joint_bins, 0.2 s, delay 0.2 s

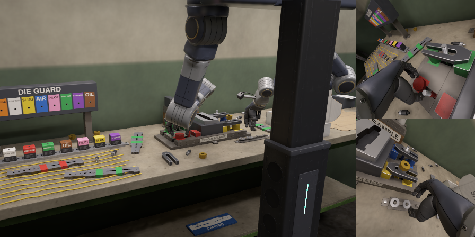R joints 89 46 -135 113 -6 -68 80, 371 -232 69, 0 0 -100, 94 -34 0, 36, tips 15 22 124, 23 72 125, 6 73 125, -10 40 66, -22 39 60. L joints 6 22 -54 80 -18 -100 103, 459 99 62, 3 -4 -100, -50 -87 2, 48, tips 15 -15 124, 23 -78 126, 6 -78 125, -10 -42 57, -22 -41 52. Torso joints 747. Base. Camera -778 743 518, 86 -44 -27, -46 -89 1

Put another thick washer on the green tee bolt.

128 128 128 128 128 128 128 98 128 128 128 128 128 128 128 128 128 128 128 128 128 128 128 144 107 127 146 111 119 126 139 128 128 128 128 128 128 128 128 128 128 128 128 128 128 129 128 128 128 128
